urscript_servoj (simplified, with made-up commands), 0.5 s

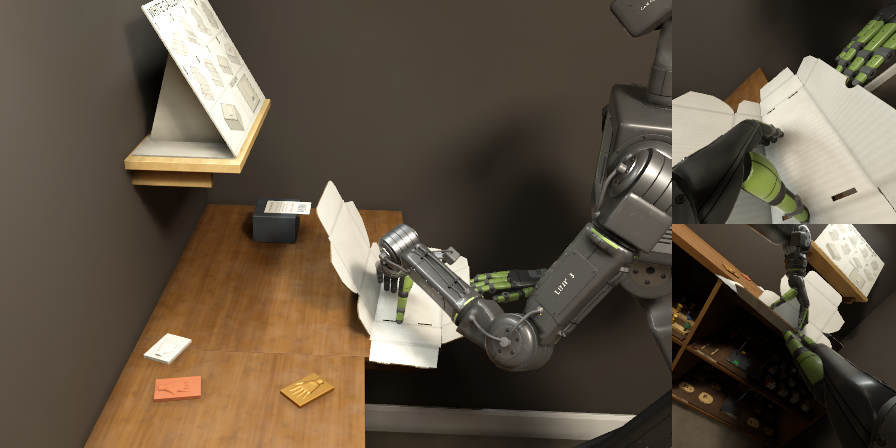R joints -50 10 -20 124 -43 -14 36, 230 -94 768, 42 11 -90, 87 24 44, 27, tips 56 104 74, 27 143 97, 5 149 107, -17 143 99, -40 123 85. L joints 27 12 -34 90 50 -76 -41, 446 7 814, 2 -3 -100, -23 97 -3, 96, tips 14 14 122, 21 -106 124, 3 -105 125, -13 -107 122, -28 -104 102. Torso joints 457. Base. Camera 205 1295 1593, 26 -87 -42, -95 -30 3
right: servoj([-0.8714, 0.1754, -0.3545, 2.1577, -0.7470, -0.2357, 0.6327])
right: rq_move(183)
right: set_thumb([0.056, 0.104, 0.074])
right: set_index([0.027, 0.143, 0.097])
right: set_middle([0.005, 0.149, 0.107])
right: set_ring([-0.017, 0.143, 0.099])
right: set_little([-0.040, 0.123, 0.085])
left: servoj([0.4679, 0.2129, -0.6020, 1.5745, 0.8779, -1.3183, -0.7213])
left: rq_move(0)
left: set_thumb([0.014, 0.014, 0.122])
left: set_index([0.021, -0.106, 0.124])
left: set_middle([0.003, -0.105, 0.125])
left: set_ring([-0.013, -0.107, 0.122])
left: set_little([-0.028, -0.104, 0.102])
set_torso([0.457])
set_base([0.000, 0.000, 0.0000])

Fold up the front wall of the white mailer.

right: servoj([-0.5730, 0.3371, -0.5331, 2.3246, -0.4477, -0.7947, 0.5102])
right: rq_move(173)
right: set_thumb([0.056, 0.104, 0.075])
right: set_index([0.027, 0.143, 0.098])
right: set_middle([0.004, 0.157, 0.097])
right: set_ring([-0.018, 0.146, 0.097])
left: servoj([0.4661, 0.2091, -0.6162, 1.5453, 0.8736, -1.3228, -0.7319])
left: rq_move(10)
left: set_thumb([0.016, 0.010, 0.123])
left: set_middle([0.007, -0.109, 0.126])
set_base([0.000, 0.000, -0.0001])
